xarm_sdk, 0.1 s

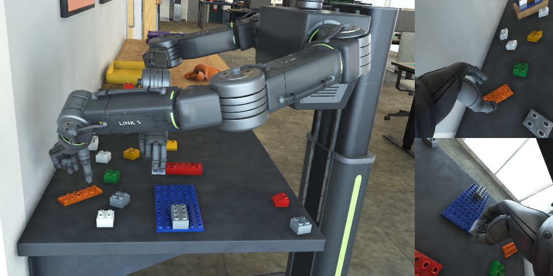R 441 80 63, 0 -1 -100, 18 98 -1, 27, tips 13 20 104, 20 59 105, 5 59 105, -8 35 47, -18 35 43. L 620 99 62, -18 -11 -98, -51 86 0, 52, tips 13 -7 104, 20 -71 105, 6 -72 105, -8 -34 55, -18 -33 50. Base. Camera 606 955 465, -29 -89 -35, -96 28 7
right.set_servo_cartesian([440.8, 80.0, 62.5, -179.6, 0.0, 169.6])
right.set_gripper_position(282)
right.move_thumb(13.1, 19.7, 104.5)
right.move_index(20.0, 59.1, 105.2)
right.move_middle(4.9, 59.0, 105.0)
right.move_ring(-8.4, 35.3, 47.3)
right.move_little(-18.2, 34.8, 42.9)
left.set_servo_cartesian([620.2, 98.6, 61.7, -179.9, -12.1, -149.2])
left.set_gripper_position(545)
left.move_thumb(12.8, -7.3, 104.3)
left.move_index(20.0, -71.2, 105.0)
left.move_middle(5.7, -71.8, 105.3)
left.move_ring(-8.3, -34.2, 55.3)
left.move_little(-17.6, -32.5, 49.8)
base.move(0.0, 0.0, 0.0)

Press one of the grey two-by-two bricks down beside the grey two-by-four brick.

right.set_servo_cartesian([420.3, 147.7, 57.4, -180.0, 0.3, 171.2])
right.set_gripper_position(127)
right.move_thumb(14.1, 35.7, 100.5)
right.move_index(19.0, 51.7, 103.4)
right.move_middle(4.9, 51.7, 102.5)
right.move_ring(-9.0, 35.8, 46.9)
right.move_little(-17.8, 34.2, 43.6)
left.set_servo_cartesian([621.9, 97.4, 42.2, -179.8, -11.9, -149.9])
left.set_gripper_position(546)
left.move_thumb(12.9, -7.4, 104.3)
left.move_index(20.0, -71.1, 105.0)
left.move_middle(5.7, -71.5, 105.4)
left.move_ring(-8.3, -34.3, 55.3)
left.move_little(-17.3, -32.5, 49.7)
base.move(0.1, -0.1, 0.0)
